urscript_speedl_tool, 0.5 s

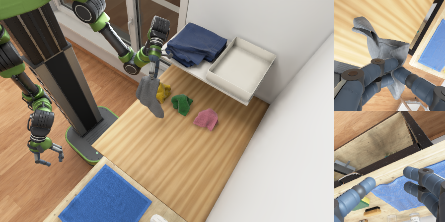R -485 1009 318, 24 91 -34, 86 -4 51, 37, tips 0 -27 146, 12 27 146, -12 27 146. L -27 810 691, -7 90 -42, -18 -43 -89, 0, tips 0 14 143, 12 3 145, -12 1 144. Base. Camera 1241, 4 85 52, 100 -5 0

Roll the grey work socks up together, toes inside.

speedl(in_tool([0.000, 0.001, 0.000, 0.00, 0.00, 0.00]), a=5) # right
rq_move(180) # right
set_thumb([0.000, 0.000, 0.000]) # right
set_index([0.000, 0.000, 0.000]) # right
set_middle([0.000, 0.000, 0.000]) # right
speedl(in_tool([-0.016, 0.010, 0.092, -0.05, -0.01, 0.01]), a=5) # left
rq_move(255) # left
set_thumb([0.000, 0.000, 0.000]) # left
set_index([0.000, 0.000, 0.000]) # left
set_middle([0.000, 0.000, 0.000]) # left
set_base([0.000, 0.000, 0.000])
